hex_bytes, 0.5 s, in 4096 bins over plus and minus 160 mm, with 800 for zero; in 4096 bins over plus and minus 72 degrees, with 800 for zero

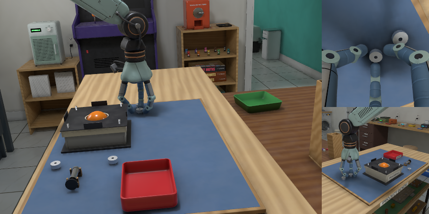R -88 362 976, -1 100 1, 92 0 39, 31, tips 0 -23 146, 20 12 147, -20 12 146. Base. Camera 388, -2 35 94, 100 6 0

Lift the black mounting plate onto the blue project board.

8047A14678907055D2EAC8008697D77797B37C488C7AE7C6800800800
